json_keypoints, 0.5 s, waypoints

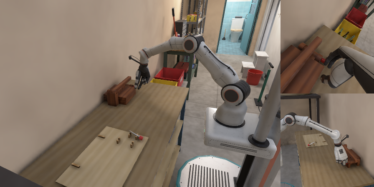R 740 -286 75, 17 49 -86, 8 -87 -48, 39, tips 22 36 176, 34 98 178, 9 96 178, -14 57 94, -30 56 85. Base. Camera 258 953 710, 30 -83 -47, -94 -33 -3
{"arm": {"points": [720.0, -344.2, 178.1, 738.0, -260.1, 89.4, 742.5, -311.8, 61.0], "thumb": [21.6, 36.5, 176.4], "index": [34.2, 97.6, 178.2], "middle": [8.9, 96.3, 177.8], "ring": [-14.1, 57.5, 93.7], "little": [-29.9, 55.6, 84.6]}, "base": [0.0, 0.0, 0.000]}

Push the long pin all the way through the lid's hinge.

{"arm": {"points": [727.1, -344.4, 178.0, 745.0, -259.5, 89.7, 750.0, -312.7, 60.6], "thumb": [21.6, 36.4, 176.3], "index": [34.7, 100.1, 178.4], "middle": [9.3, 96.3, 177.8], "ring": [-14.1, 57.5, 93.5], "little": [-29.4, 55.7, 84.5]}, "base": [0.1, 0.0, 0.000]}
